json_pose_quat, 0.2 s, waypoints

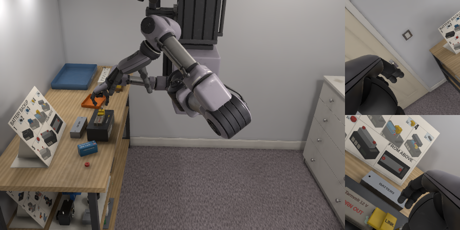R 487 -461 175, 0 0 -100, 100 -2 0, 47, tips 15 16 124, 23 78 125, 5 78 125, -11 40 66, -27 38 60. L 220 310 642, 0 0 -100, -100 0 0, 96, tips 15 12 123, 26 -105 124, 5 -106 125, -16 -106 122, -40 -102 103. Base. Camera 111 1267 1099, -2 -87 -50, -100 1 4
{"right": {"position": [0.487, -0.461, 0.175], "rotation": [0.001, 0.714, 0.700, 0.001], "gripper": 0.047, "thumb": [0.015, 0.016, 0.124], "index": [0.023, 0.078, 0.125], "middle": [0.005, 0.078, 0.125], "ring": [-0.011, 0.040, 0.066], "little": [-0.027, 0.038, 0.060]}, "left": {"position": [0.220, 0.310, 0.642], "rotation": [0.000, 0.707, -0.707, 0.000], "gripper": 0.096, "thumb": [0.015, 0.012, 0.123], "index": [0.026, -0.105, 0.124], "middle": [0.005, -0.106, 0.125], "ring": [-0.016, -0.106, 0.122], "little": [-0.040, -0.102, 0.103]}, "base": [0.000, 0.000, 0.000]}

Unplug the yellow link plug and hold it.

{"right": {"position": [0.488, -0.461, 0.175], "rotation": [-0.003, 0.713, 0.701, 0.002], "gripper": 0.048, "index": [0.023, 0.079, 0.125], "ring": [-0.011, 0.039, 0.066], "little": [-0.027, 0.037, 0.060]}, "left": {"position": [0.220, 0.311, 0.642]}}
